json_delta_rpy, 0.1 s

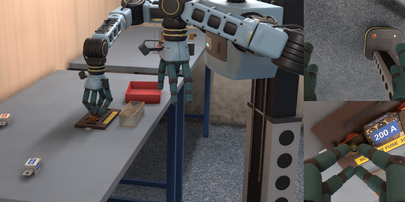R 494 -134 906, 0 0 -100, -83 -55 0, 10, tips 18 -13 131, 19 13 131, -19 7 129, -19 -6 129. L 362 360 1106, 0 0 -100, 0 -100 0, 112, tips 19 66 131, 19 -66 131, -19 -66 131, -19 66 131. Base. Camera 710 1544 1466, -23 -93 -30, -97 24 0

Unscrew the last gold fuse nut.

{"right": {"position": {"x": 3.4, "y": 0.9, "z": 0.1}, "rotation": {"roll": 0.1, "pitch": -0.2, "yaw": -11.2}, "grip": 0.13}}
